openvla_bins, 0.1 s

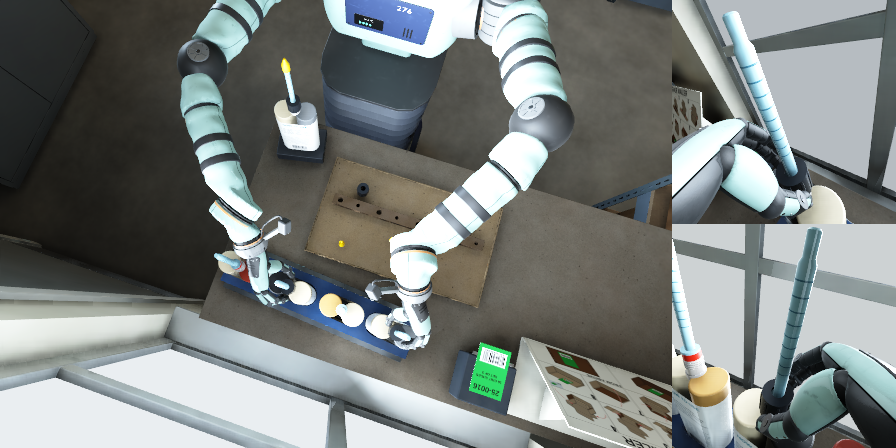R -102 127 810, 55 34 77, -31 93 -20, 35, tips 13 15 105, 18 64 105, 4 63 105. L 124 217 789, -35 49 80, -66 -74 16, 36, tips 13 -15 105, 18 -64 106, 3 -63 105. Base. Camera 1061, 0 -21 -98

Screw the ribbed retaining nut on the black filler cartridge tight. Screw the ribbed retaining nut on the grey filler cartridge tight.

128 128 128 128 128 128 91 129 132 128 128 124 128 128 125 128 128 128 128 128 128 128 90 128 124 128 128 133 128 129 132 128 128 128 128
